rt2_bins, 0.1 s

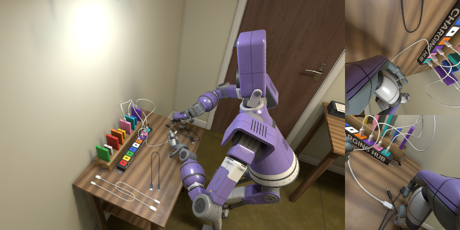R 463 -114 43, 3 0 -100, 100 -7 3, 10, tips 17 29 106, 18 65 108, 6 43 75, -10 40 67. L 458 36 119, 67 -67 32, -18 27 95, 19, tips 15 -29 124, 24 -64 125, 6 -63 125, -10 -40 66. Base. Camera 179 874 1049, 24 -71 -66, -92 -38 8

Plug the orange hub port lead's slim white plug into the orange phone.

0 128 130 124 128 128 128 228 128 128 128 128 128 128 128 128 128 128 128 128 128 128 128 128 128 128 204 128 128 128 128 128 128 128 128 128 128 128 128 128 128 128
